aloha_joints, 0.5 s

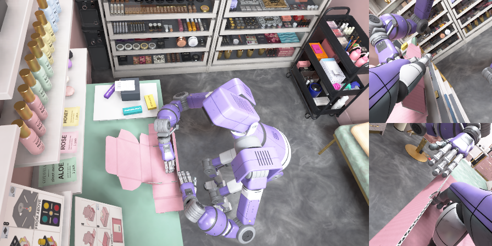R joints 80 31 -47 113 80 -84 -35, 431 -9 835, 5 3 -100, -15 99 3, 96, tips 16 -12 122, 21 106 124, 4 107 125, -13 107 122. L joints 41 41 4 126 94 -98 -48, 361 178 841, 1 -18 -98, -1 98 -18, 28, tips 55 -104 74, 27 -143 97, 4 -151 105, -15 -147 95. Torso joints 323. Base. Camera 566 588 2180, -17 -51 -84, -98 18 8
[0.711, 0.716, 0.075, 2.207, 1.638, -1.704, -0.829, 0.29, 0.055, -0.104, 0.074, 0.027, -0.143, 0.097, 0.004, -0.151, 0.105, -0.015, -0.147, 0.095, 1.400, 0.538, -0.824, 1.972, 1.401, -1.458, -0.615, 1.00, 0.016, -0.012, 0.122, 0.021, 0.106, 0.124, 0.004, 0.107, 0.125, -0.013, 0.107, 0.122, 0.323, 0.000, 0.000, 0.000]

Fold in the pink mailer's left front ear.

[0.492, 0.829, 0.195, 2.233, 1.660, -1.688, -0.986, 0.30, 0.056, -0.104, 0.074, 0.027, -0.143, 0.098, 0.004, -0.154, 0.102, -0.022, -0.147, 0.094, 1.388, 0.537, -0.835, 1.963, 1.393, -1.454, -0.624, 1.00, 0.019, -0.008, 0.123, 0.022, 0.107, 0.124, 0.006, 0.106, 0.126, -0.013, 0.107, 0.122, 0.323, 0.000, 0.000, 0.000]
